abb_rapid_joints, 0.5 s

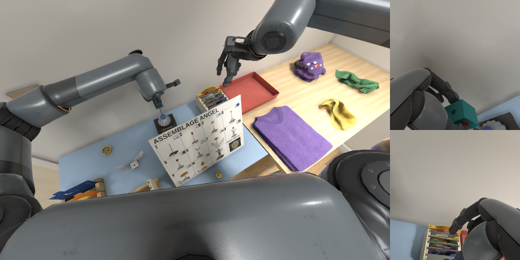R joints 75 93 -61 126 -98 62 -121, 482 -152 374, -1 17 -99, 100 1 -1, 25, tips 17 18 123, 26 74 125, 6 44 75, -13 40 66. L joints 59 54 -60 108 -141 93 -87, 546 126 205, 2 0 -100, -86 -51 -2, 13, tips 16 -26 123, 25 -64 125, 6 -45 63, -13 -42 57. Torso joints 746. Base. Head -7 61. Camera 115 -8 682, 48 -6 -88, -12 -99 0
T_ROB_R: MoveAbsJ [75.5,93.4,-60.9,125.6,-97.7,61.9,-120.6], vmax, fine, tool0;
T_ROB_R: g_MoveTo 24.8;
T_ROB_R: Set_thumb [16.9,17.8,123.2];
T_ROB_R: Set_index [26.0,74.2,125.3];
T_ROB_R: Set_middle [5.6,44.0,74.5];
T_ROB_R: Set_ring [-13.1,40.5,66.3];
T_ROB_L: MoveAbsJ [59.0,54.1,-59.9,108.5,-140.9,93.2,-87.2], vmax, fine, tool0;
T_ROB_L: g_MoveTo 12.6;
T_ROB_L: Set_thumb [16.1,-25.5,123.4];
T_ROB_L: Set_index [25.0,-63.9,125.2];
T_ROB_L: Set_middle [5.6,-45.2,63.5];
T_ROB_L: Set_ring [-13.5,-42.1,56.7];
Set_torso [745.5];
Set_base [0.0,0.0,0.0];
Set_head [-6.7,61.2];

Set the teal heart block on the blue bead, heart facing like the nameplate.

T_ROB_R: g_MoveTo 24.9;
T_ROB_R: Set_thumb [17.0,17.8,123.2];
T_ROB_R: Set_index [26.2,74.2,125.3];
T_ROB_R: Set_middle [5.6,44.0,73.9];
T_ROB_R: Set_ring [-13.2,40.6,66.2];
T_ROB_L: MoveAbsJ [51.1,59.7,-57.5,112.1,-142.4,79.2,-81.3], vmax, fine, tool0;
T_ROB_L: g_MoveTo 0.0;
T_ROB_L: Set_thumb [18.5,-36.4,121.2];
T_ROB_L: Set_index [24.0,-52.8,122.0];
T_ROB_L: Set_middle [5.6,-45.3,63.5];
T_ROB_L: Set_ring [-13.3,-41.4,57.2];
